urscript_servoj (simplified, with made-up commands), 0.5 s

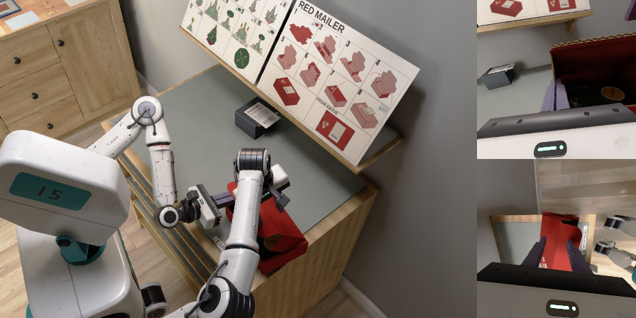R joints 130 15 -106 75 -61 89 -37, 518 -62 221, 21 1 -98, -98 -5 -21, 53. L joints 110 20 -123 132 -160 100 126, 524 94 105, 97 5 -24, 5 -100 1, 2. Torso joints 210. Base. Camera 188 -565 1190, 27 57 -78, 90 -44 -1
right: servoj([2.2753, 0.2616, -1.8581, 1.3028, -1.0693, 1.5540, -0.6538])
right: rq_move(149)
left: servoj([1.9191, 0.3431, -2.1471, 2.3073, -2.7879, 1.7396, 2.2078])
left: rq_move(251)
set_torso([0.210])
set_base([0.000, 0.000, 0.0000])

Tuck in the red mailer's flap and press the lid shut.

right: servoj([2.1126, 0.1114, -1.9214, 0.9462, -0.9479, 1.7051, -0.8490])
right: rq_move(148)
left: servoj([1.9249, 0.3490, -2.1290, 2.2987, -2.7547, 1.7240, 2.1932])
left: rq_move(255)
set_base([0.000, 0.000, 0.0001])
